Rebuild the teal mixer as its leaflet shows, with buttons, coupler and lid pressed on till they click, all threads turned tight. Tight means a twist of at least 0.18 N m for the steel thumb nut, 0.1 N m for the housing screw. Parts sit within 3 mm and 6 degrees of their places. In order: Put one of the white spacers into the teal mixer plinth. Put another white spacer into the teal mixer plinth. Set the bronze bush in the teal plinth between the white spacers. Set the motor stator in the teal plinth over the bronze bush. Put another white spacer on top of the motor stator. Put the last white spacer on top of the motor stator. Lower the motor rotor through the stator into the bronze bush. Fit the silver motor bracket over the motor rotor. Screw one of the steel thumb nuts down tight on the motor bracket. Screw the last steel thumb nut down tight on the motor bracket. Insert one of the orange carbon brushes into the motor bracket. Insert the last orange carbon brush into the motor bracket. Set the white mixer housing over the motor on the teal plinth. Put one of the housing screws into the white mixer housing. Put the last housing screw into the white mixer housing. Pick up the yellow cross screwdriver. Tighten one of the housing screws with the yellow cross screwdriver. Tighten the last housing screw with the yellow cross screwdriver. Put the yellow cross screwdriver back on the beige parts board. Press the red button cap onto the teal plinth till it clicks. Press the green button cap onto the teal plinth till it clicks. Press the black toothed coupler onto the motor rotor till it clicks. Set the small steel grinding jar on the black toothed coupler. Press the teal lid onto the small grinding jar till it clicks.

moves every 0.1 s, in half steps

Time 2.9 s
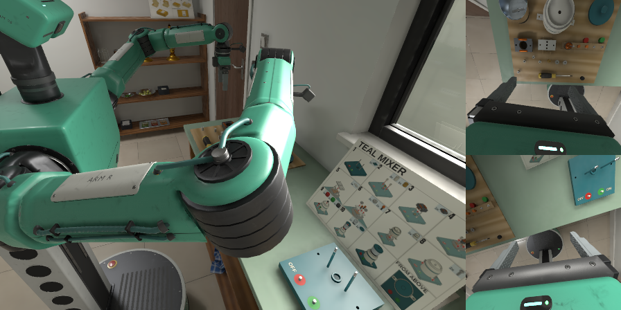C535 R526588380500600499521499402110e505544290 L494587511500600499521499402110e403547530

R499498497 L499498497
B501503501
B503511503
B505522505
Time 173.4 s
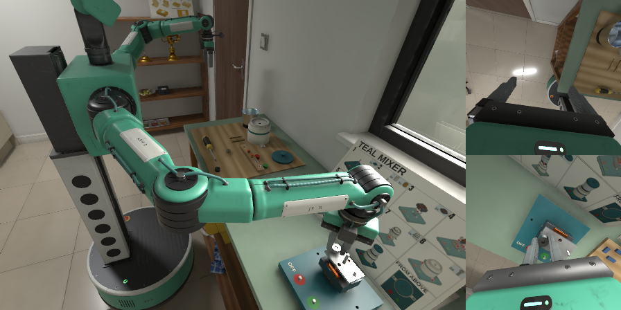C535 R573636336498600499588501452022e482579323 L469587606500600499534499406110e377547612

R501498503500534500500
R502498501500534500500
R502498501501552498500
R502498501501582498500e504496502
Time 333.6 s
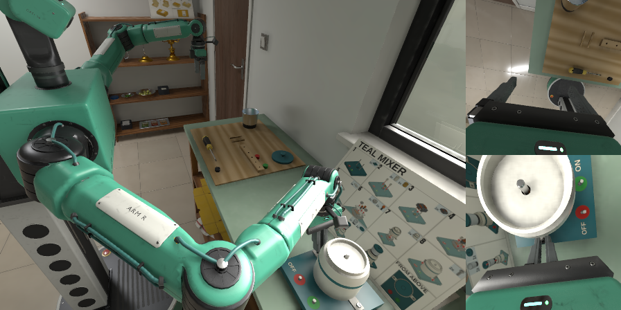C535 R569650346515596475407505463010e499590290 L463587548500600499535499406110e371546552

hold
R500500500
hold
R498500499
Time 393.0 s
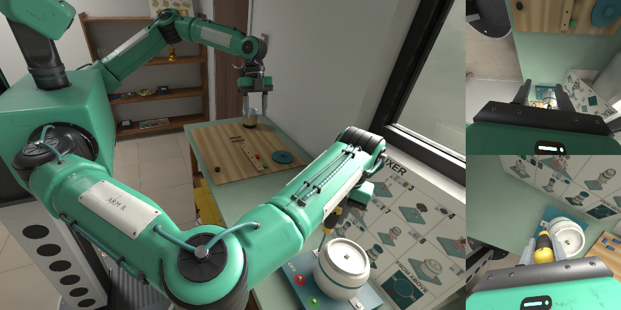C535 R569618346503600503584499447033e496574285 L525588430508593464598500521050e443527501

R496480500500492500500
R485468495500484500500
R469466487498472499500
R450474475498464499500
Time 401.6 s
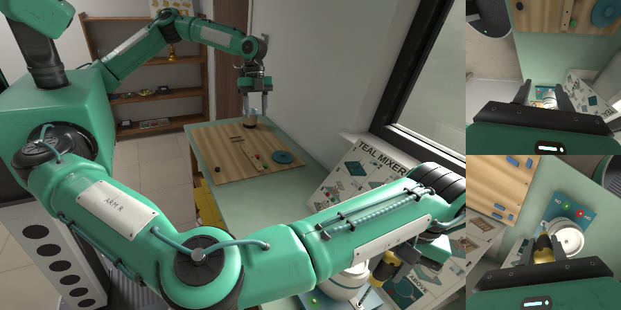C535 R583617310498600495416501554033e496573284 L525588430508593464598500521050e443526501

R497494501
hold
hold
hold
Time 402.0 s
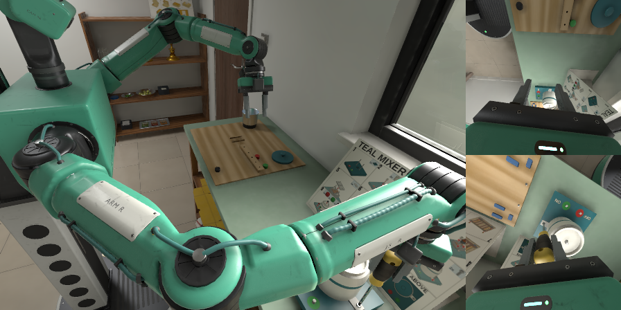C535 R583616310498600495416501554033e496573284 L525588430508593464598500521050e443526501

R496496503
hold
R496496503
R497494501
R497494501502502501500
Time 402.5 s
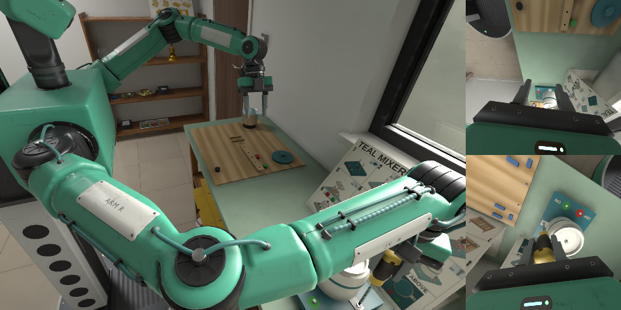C535 R583616310498600495416501553033e496573284 L525588430508593464598500521050e443526501

R497496501500478500500
R497498501500434500500e499496502
R497496501500406500500
R497496501500400500500
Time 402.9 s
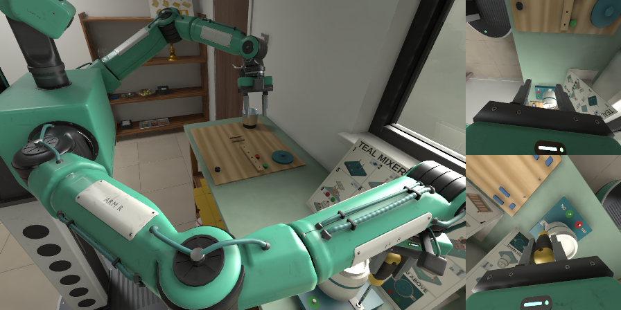C535 R583616310499600494401500514033e495572283 L525588430508593464598500521050e443526501

R497496501500400500500
R497496501500400500500e502496501
R497498501500400500500
R499496502500400500500
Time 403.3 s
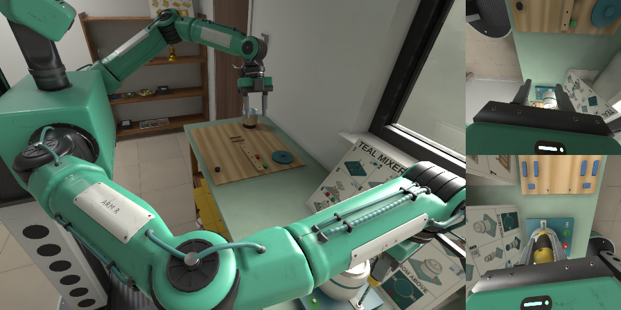C535 R583616310503600495419500442033e494572282 L525588430508593464598500521050e443527501

R498496504500400500500
R496496503499398502500e503498504
R496496503499398502500
R496496503500400500500
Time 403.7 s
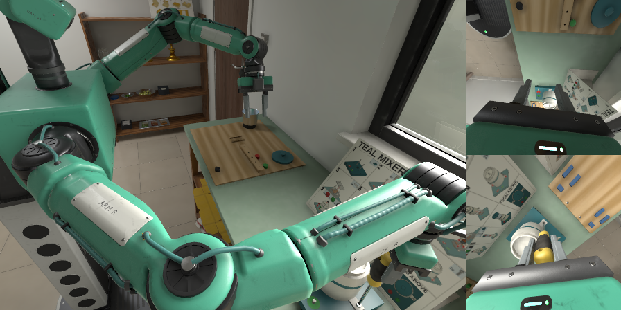C535 R583616311504600498483499401033e493572281 L525588430508593464598500521050e443526501

R497498501500400500500e501500503
R497496501500400500500
R496496503500400500500
R495498502500400500500
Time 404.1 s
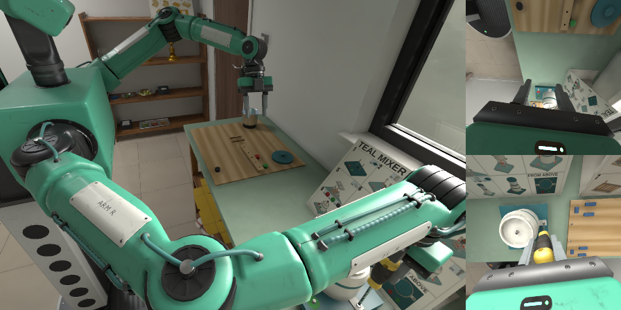C535 R583616311503600501556499417033e493573281 L525588430508593464598500521050e443525501

R496496503500398500500e505498512
R496496503498398499500
R496494503498400499500
R495496502500400500500
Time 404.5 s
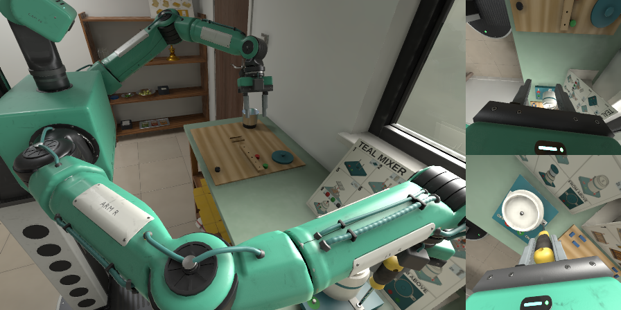C535 R583616311501600503598499480033e494573282 L525587430508593464598500521050e443527501

R495498502500400500500e510496512
R496498500500398500500
R496496500500398500500
R496500500498400499500
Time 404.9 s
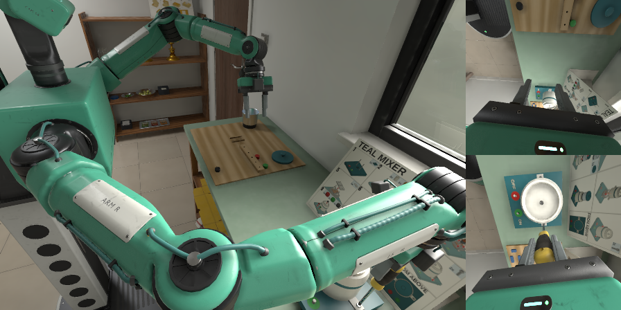C535 R583616311498600503584501554033e495572283 L525588430508593464598500521050e443525501

R497494501498400499500e510496516
R496494500500400500500
R497496501500422500500
R497502501500462500500
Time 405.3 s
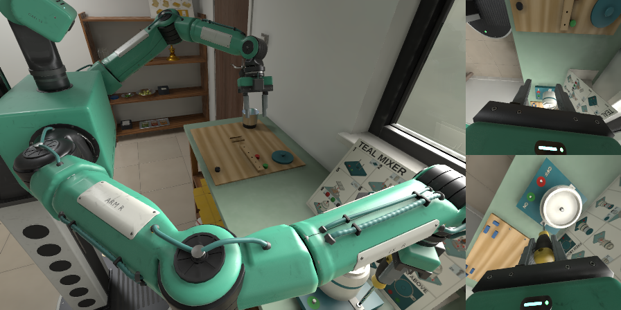C535 R583616311496600500530501595033e496572284 L525587430508593464598500521050e443527501

R496506503500514500500
R496504503501564498500e500500500
R498504504501592498500
R499502502500602500500
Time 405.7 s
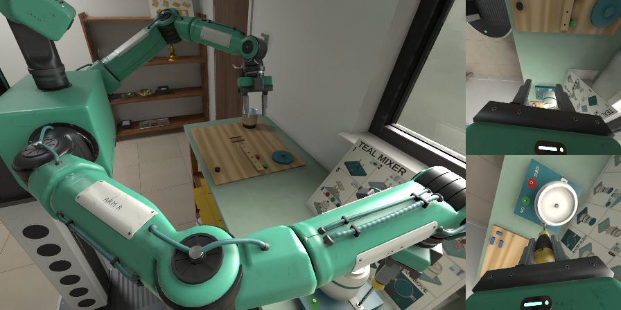C535 R583617311497600501562501578033e495572284 L525588430508593464598500521050e443527501

R499502502500602500500
R497502501501602498500e498502495
R497502501501602498500
R498502499501602498500
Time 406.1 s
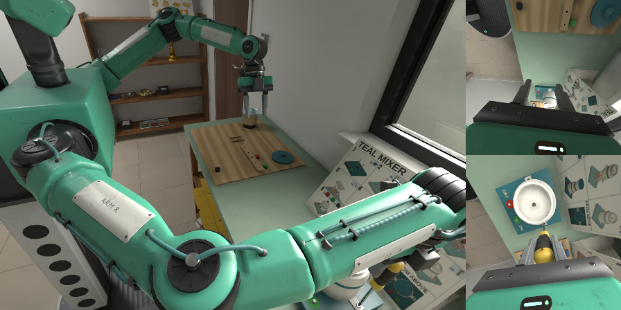C535 R583617311500600503599500513033e494572282 L525587430508593464598500521050e443525501

R499502502500602500500
R500502500500602500500e503500504
R497502501500602500500
R498502499501602498500
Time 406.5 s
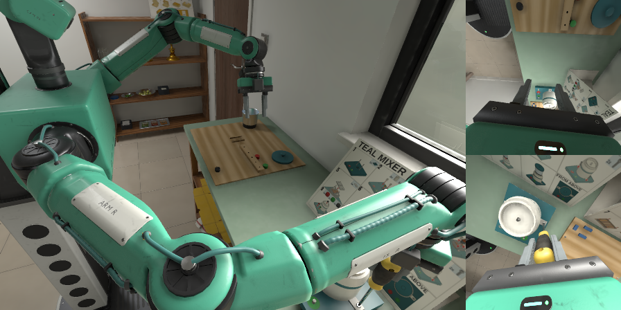C535 R583617311503600502580499440033e493573281 L525588430508593464598500521050e443527501

R498502499500600500500
R498502499502600501500e504498506
R497502501500602500500
R496502500500602500500
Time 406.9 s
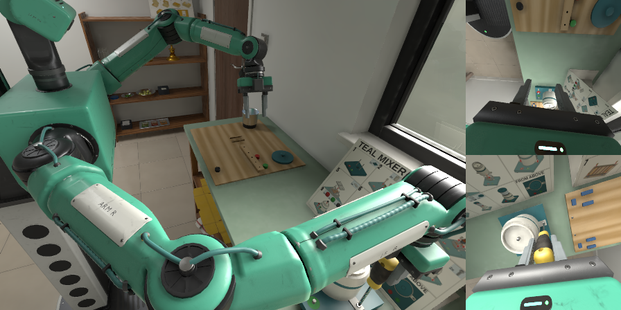C535 R583617311504600499515499401033e493573281 L525588430508593464598500521050e443527501

R496504500500602500500
R496504500503602499500e506498505
R496504500502602501500
R496504500502602501500
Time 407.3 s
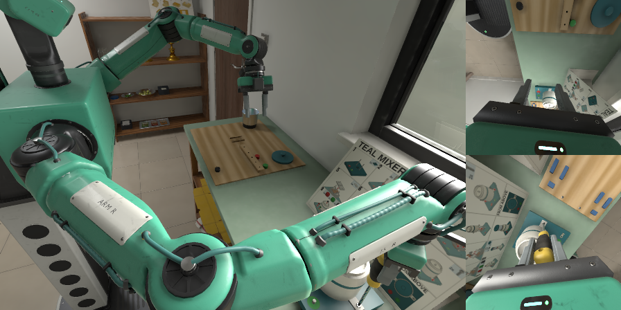C535 R583617310504600496442499419033e494572281 L525587430508593464598500521050e443525501

R495504502500600500500
R496504503500600500500e508500515
R497504501502600501500
R496504500503602499500
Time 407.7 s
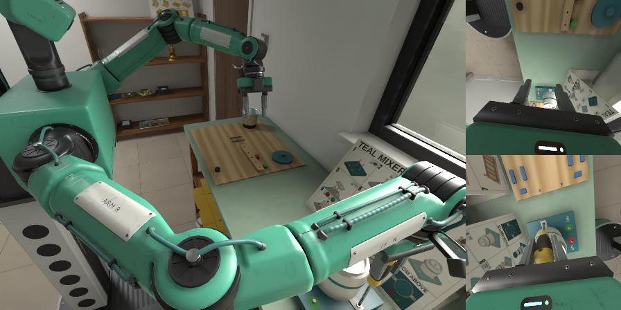C535 R583617310501600494402500482033e495573283 L525588430508593464598500521050e443527501

R495504502503602499500
R495504502501600498500e507500508
R496504503500578500500
R497504501502538501500
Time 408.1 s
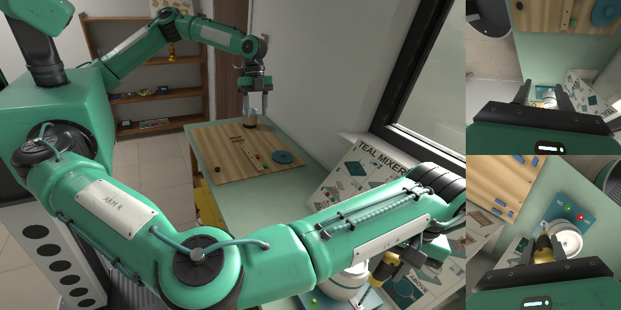C535 R583617310498600495413501550033e496572284 L525587430508593464598500521050e443525501

hold
hold
hold
R496498503
R496494503
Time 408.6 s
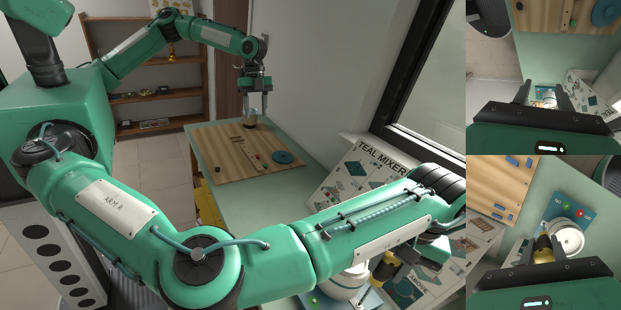C535 R583617310498600495416501554033e496573284 L525588430508593464598500521050e443526501

hold
R496492503
hold
hold
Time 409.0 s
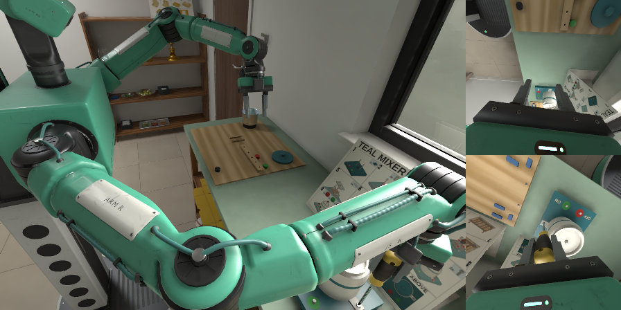C535 R583616310498600495415501553033e496572284 L525588430508593464598500521050e443525501

hold
hold
R497498501500502500500
R497498501500494500500
R497498501500456500500
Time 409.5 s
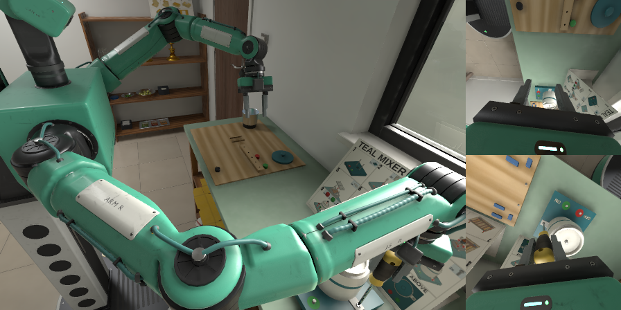C535 R583616310498600495415501552033e496572284 L525588430508593464598500521050e443525501

R497496501500418500500
R497496501500402500500
R497496501500400500500e502496501
R497496501500400500500
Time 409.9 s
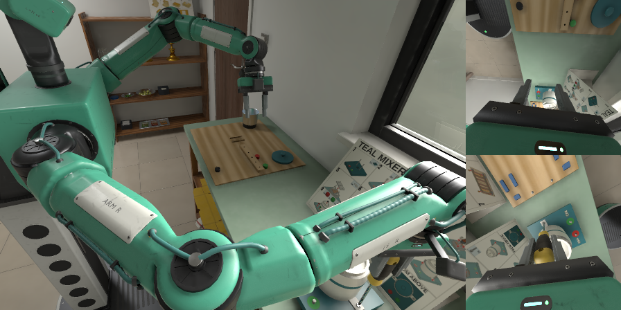C535 R583617310501600494401500486033e495572283 L525588430508593464598500521050e443526501

R497496501500400500500
R499498502500400500500
R498498504499398502500e499496502
R496496503499398502500
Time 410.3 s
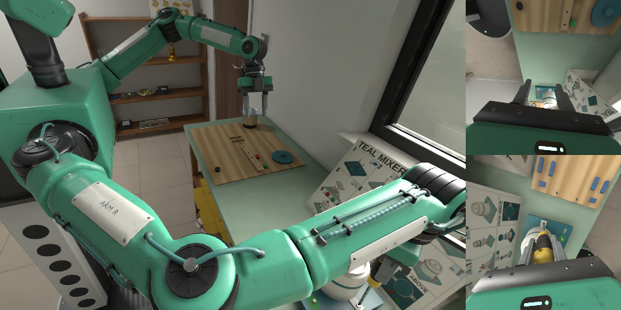C535 R583617310503600496439499421033e494572281 L525588430508593464598500521050e443525501

R496496503500400500500
R496496503500400500500
R497496501500400500500
R497498501500400500500e504498506
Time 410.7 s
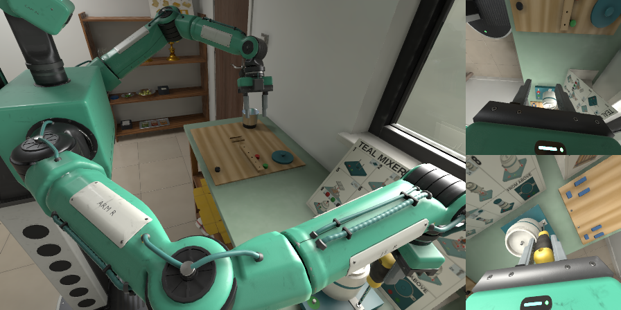C535 R583616311504600499511499401033e493573280 L525588430508593464598500521050e443525501

R496496503500398500500
R496494503500398500500
R496496503500400500500
R495498502498400499500e509496509
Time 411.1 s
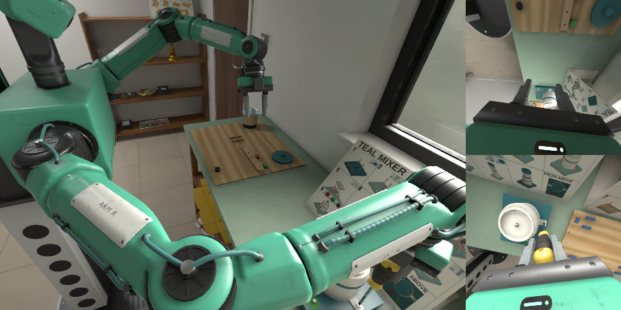C535 R583616311503600503577500437033e493573281 L525588430508593464598500521050e443526501

R495496502498400499500 Le506502496
R495496502500400500500e509496513
R496500500499400502500
R496494503500398500500
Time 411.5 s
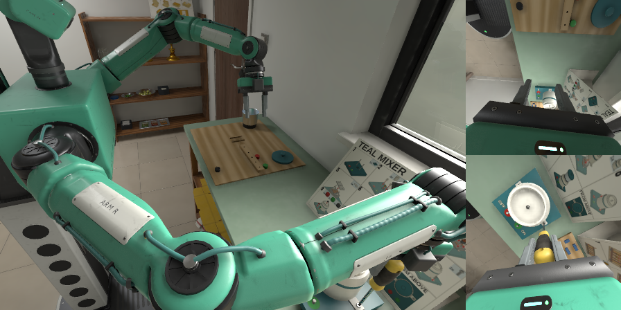C535 R583617311499600503600500508033e494572282 L525588430508593464598500521050e443526501

R496496503500398500500
R496496500500400500500e511494514
R496496500500400500500
R496498500500400500500
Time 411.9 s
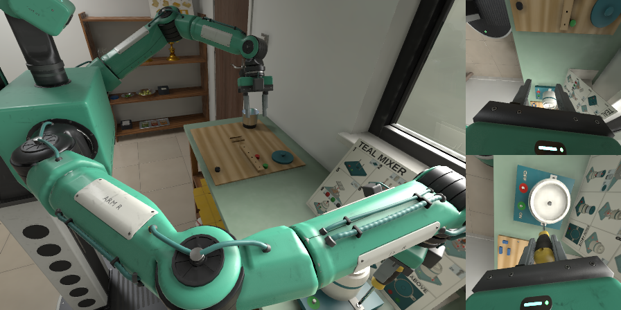C535 R583616311497600502566501575033e495572284 L525587430508593464598500521050e443525501

R496500500498406499500
R497500501500442500500
R497504501500488500500
R496504503500540500500
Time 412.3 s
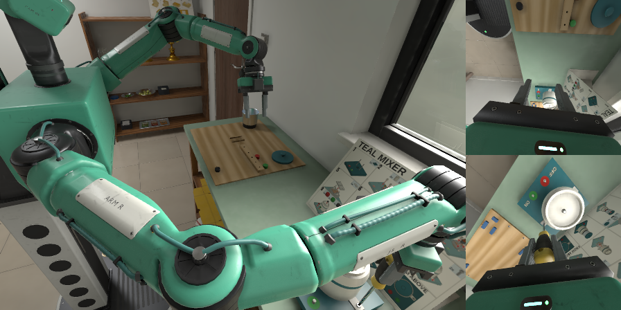C535 R583617311496600500528502596033e496572284 L525588430508593464598500521050e443525501

R496506503501580498500e502500501
R499504502503598499500
R499504502502604501500
R499504502500604500500
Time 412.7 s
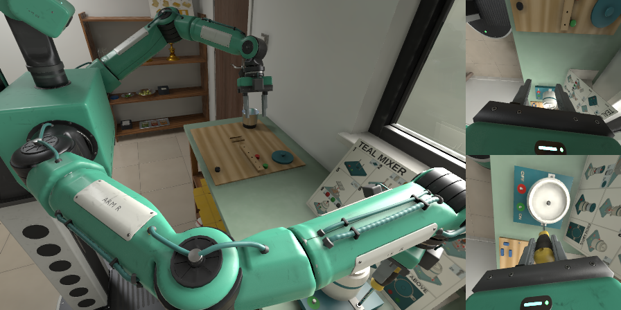C535 R583617311498600502582501557033e495572283 L525588430508593464598500521050e443526501

R499504502500598500500e498502499
R497504501501574498500
R497504501501548498500
R497504501500538500500
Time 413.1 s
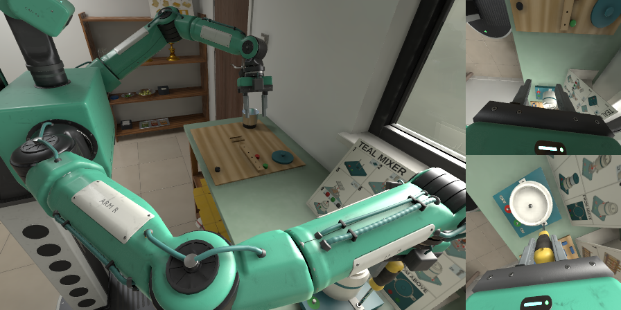C535 R583617311500600503600500505033e494573282 L525588430508593464598500521050e443525501

R499504502500536500500
R497504501500536500500
R498504499500540500500
R498504499501562498500e500500500
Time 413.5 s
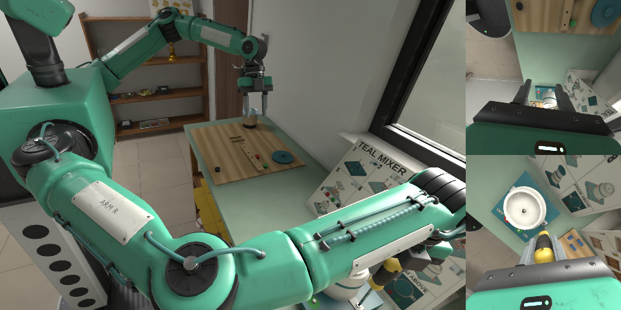C535 R583617311501600503598500478033e494573282 L525588430508593464598500521050e443525501

R498504499501588498500
R498504499500600500500
R500504500500602500500
R497504501500604500500e503500504
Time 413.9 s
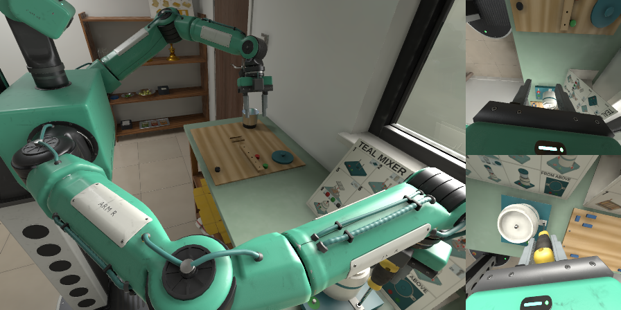C535 R583617311503600501560499420033e493573281 L525588430508593464598500521050e443526501

R497504501500604500500
R496504498501602498500
R496504498501602498500e504500504
R498504499500604500500
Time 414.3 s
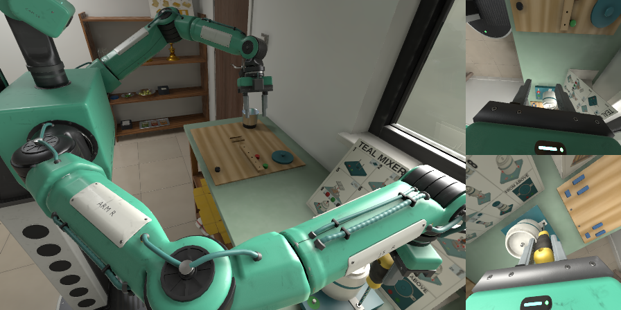C535 R583617311505600498487499401033e493573280 L525588430508593464598500521050e443526501

R498504499500604500500
R496504500500602500500
R496504500501602498500e508500511
R496504500501604498500 Le505506498
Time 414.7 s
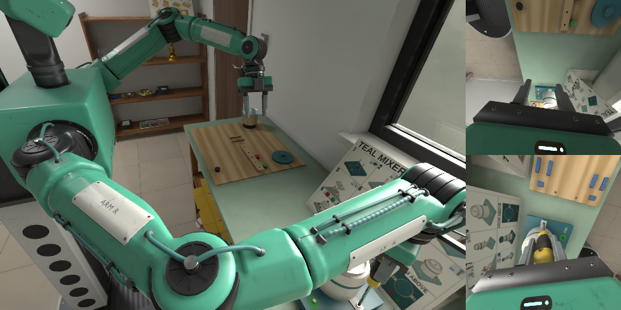C535 R583617310503600495422499438033e494573282 L525588430508593464598500521050e443526501

R496504500500604500500
R496504500500602500500
R495504502500602500500
R496504500502602501500
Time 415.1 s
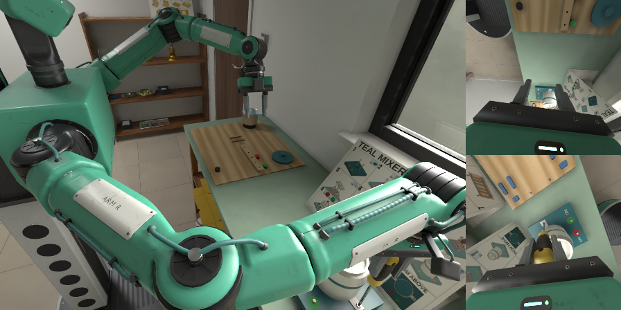C535 R583617310500600494401501510033e495572283 L525588430508593464598500521050e443526501

R496504500502594501500
R495504502500560500500
R496504503500522500500
hold
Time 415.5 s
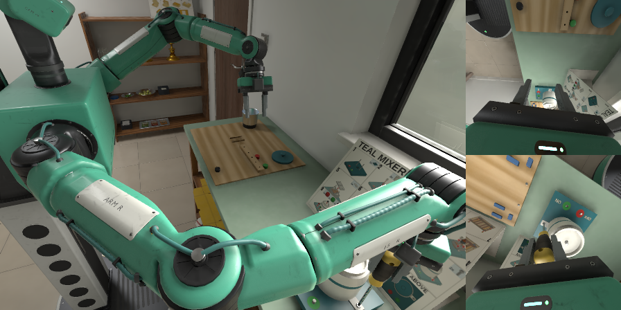C535 R583617310498600495415501553033e496573284 L525588430508593464598500521050e443526501

hold
R497500501
R496496503
R496494503500502500500
hold
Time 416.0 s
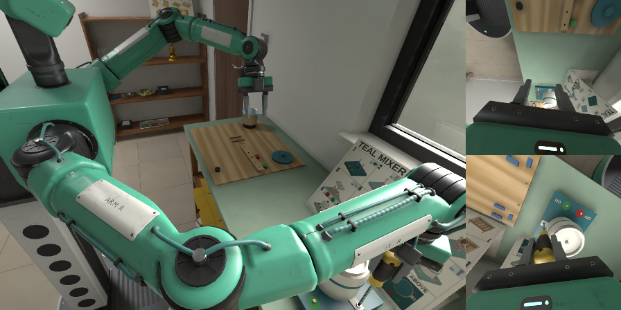C535 R583617310498600495416501554033e496573284 L525588430508593464598500521050e443526501

hold
hold
hold
R497494501
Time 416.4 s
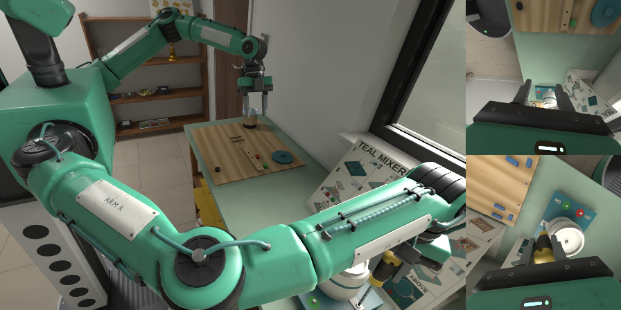C535 R583617310498600495416501554033e496573284 L525588430508593464598500521050e443526501

hold
hold
R496496503500494500500
R497496501500456500500
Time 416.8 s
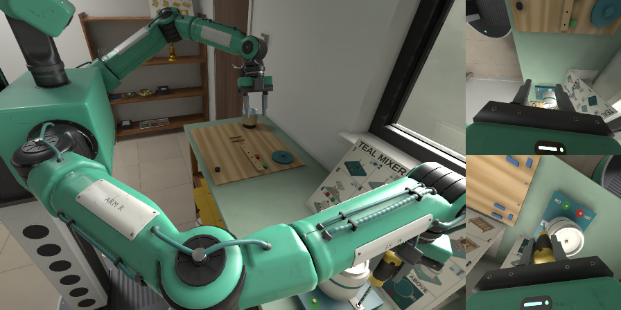C535 R583616310498600495415501552033e496573284 L525588430508593464598500521050e443526501

R497496501500416500500
R497496501500402500500e498496499
R497496501500400500500
R497496501500400500500
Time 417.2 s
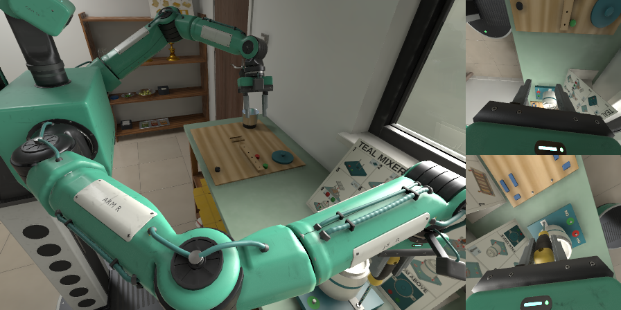C535 R583616310501600495401500486033e495572283 L525588430508593464598500521050e443525501

R497498501500400500500
R499496502500400500500e500498500
R499496502500398500500 Le504506496
R496498503499398502500e503498504
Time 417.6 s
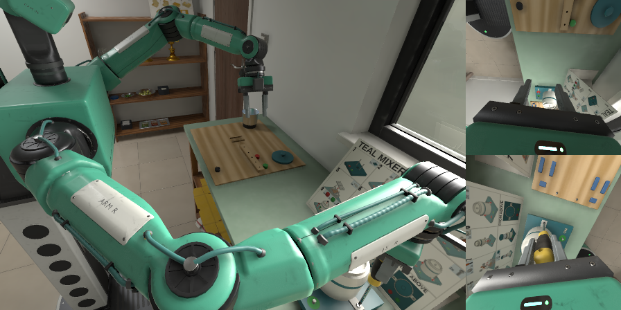C535 R584616311504600497439500421033e494573281 L525588430508593464598500521050e443525501

R496498503499400502500 Le504510496
R496494503500400500500e503496504
R497498501500400500500
R496494503500400500500
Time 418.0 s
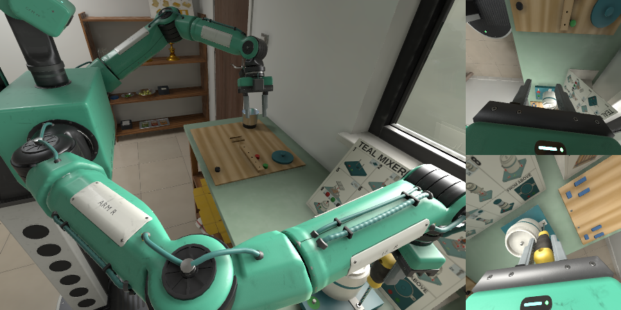C535 R584616311504600500511499401033e493572281 L525588430508593464598500521050e443525501

R495498502500398500500
R497496501500398500500e506498510
R497496501498400499500
R496494503498400499500
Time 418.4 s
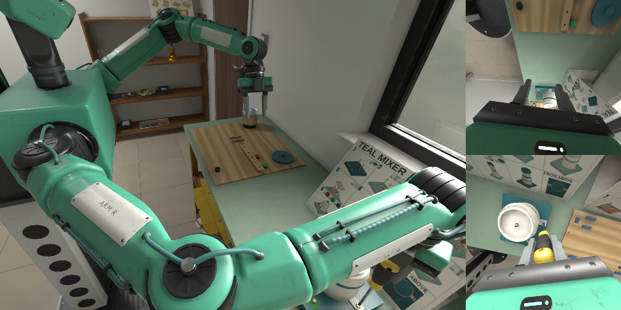C535 R583617311503600502577499437033e493573281 L525588430508593464598500521050e443526501

R496496503500400500500
R495498502500400500500e508496511
R495498502500400500500
R495496502500398500500
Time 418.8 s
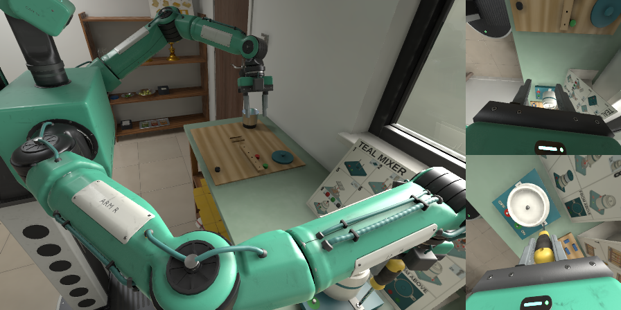C535 R583616311500600503600500508033e494572282 L525587430508593464598500521050e443525501

R495498502500398500500
R497496501498400499500e511496514
R496496500500400500500 Le504506496
R496496500500400500500e509494513
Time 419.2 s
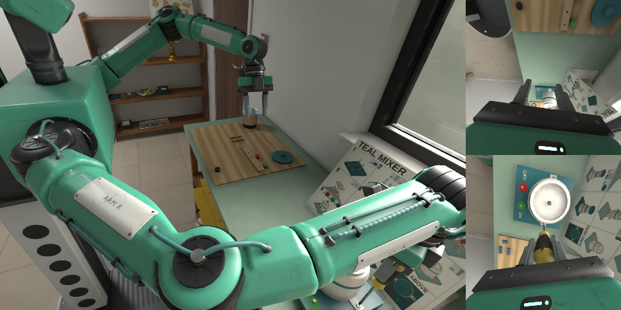C535 R583616311497600502565501576033e495572284 L525588430508593464598500521050e443525501

R496498500500406500500
R497498501500442500500
R497506501500488500500
R496504503500540500500
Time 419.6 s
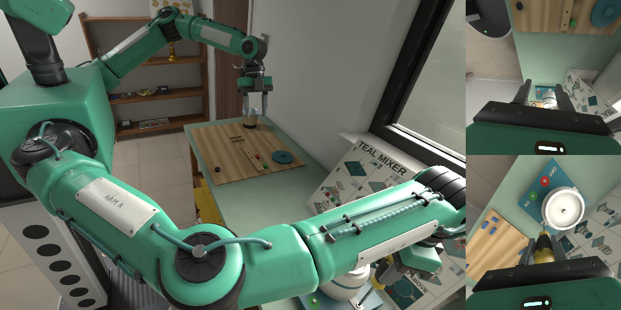C535 R583617311496600500528501596033e496572284 L525588430508593464598500521050e443525501

R498504504501580498500
R499504502501598498500
R499502502501602498500e500500500
R499502502501604498500
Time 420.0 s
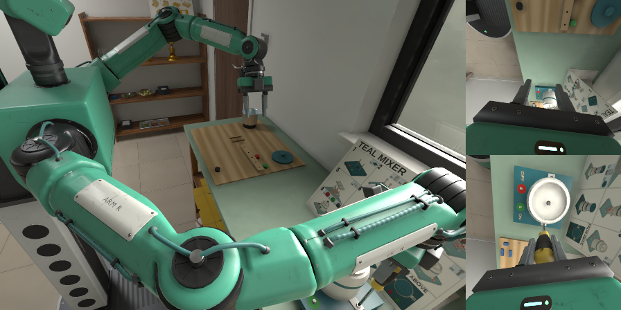C535 R583617311497600502582501558033e495572283 L525588430508593464598500521050e443526501

R499502502501604498500
R499502502500602500500
R499502502501602498500e499500497
R497502501501602498500
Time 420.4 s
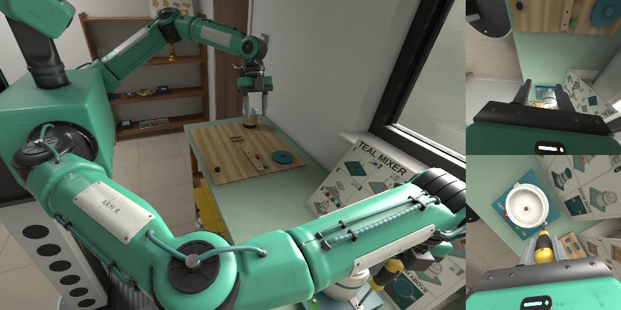C535 R583617311500600503599500484033e494573282 L525588430508593464598500521050e443526501

R498502499501602498500
R498502499500602500500
R500502500500602500500e503502504
R497502501500602500500 Le505506498
